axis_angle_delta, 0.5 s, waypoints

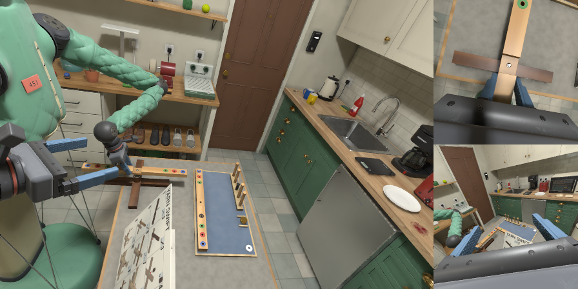R 464 -419 530, 70 69 -18, 71 -71 5, 110. L 432 29 91, 42 3 -91, 7 -100 0, 36. Camera 613 -803 872, 17 81 -57, 98 -6 21

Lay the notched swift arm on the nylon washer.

right position: 0.0 0.0 0.0; rotation: -0.62 -0.78 -0.05 0.1
left position: 0.0 0.0 -1.8; rotation: 0.12 0.20 -0.97 0.6; gripper: 0.0
